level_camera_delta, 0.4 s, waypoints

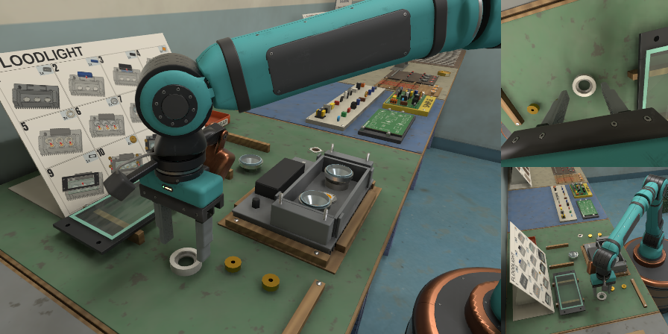R -85 345 406, 0 100 0, -86 0 52, 60. Camera 388, 2 47 88, 100 -4 0

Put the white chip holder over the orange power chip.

R501525499
